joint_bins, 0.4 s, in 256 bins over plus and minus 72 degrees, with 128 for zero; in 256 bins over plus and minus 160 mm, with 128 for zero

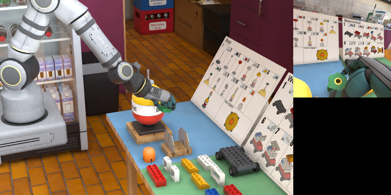R joints 33 19 7 126 -50 -18 81, 504 -127 149, 37 41 -83, 74 -67 0, 23, tips 13 15 104, 12 62 105, 6 38 53. Torso joints 517. Base. Camera -53 -1454 805, 32 86 -40, 94 -35 -1

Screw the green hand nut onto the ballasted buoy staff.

92 116 108 113 130 166 158 24 128 128 128 128 128 128 128 128 128 128 128 128 128
